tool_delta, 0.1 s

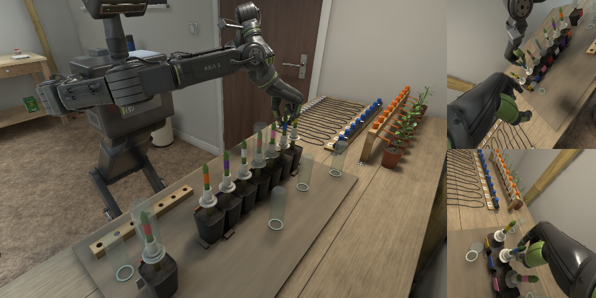R 174 310 668, 5 100 1, 100 -5 4, 2, tips 15 34 125, 16 58 125, 6 44 66, -10 42 59, -22 41 53. L 107 234 862, 0 100 0, -42 0 91, 30, tips 15 -16 125, 15 -78 126, 6 -44 74, -10 -40 66, -21 -39 60. Base. Camera 520, -2 51 86, 100 3 0

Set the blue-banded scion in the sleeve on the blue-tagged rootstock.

R500501499500500500498t500503499i500497499m500500500r500499500l500500500 L499498491500500501501t500500500i500500500m500500499r500500500l500500500 B500500500
